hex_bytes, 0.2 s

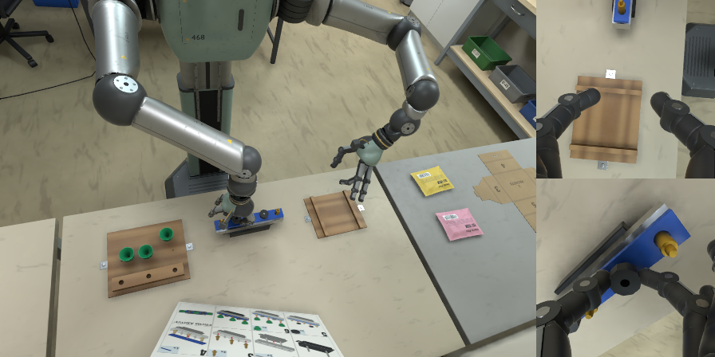R 32 880 393, -1 100 1, -92 -1 39, 22, tips 0 -22 144, 23 77 145, 0 18 146, -23 78 145. L 338 738 507, -50 85 -20, -29 5 96, 46, tips 0 32 145, 23 -103 129, 0 -31 147, -23 -102 129. Base. Camera 972, 13 84 53, 99 -15 0

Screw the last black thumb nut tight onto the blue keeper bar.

806808848800800800F05800800800800800800800800800800800800800800800800800800A2C800800800800800800800800800800800800800800800
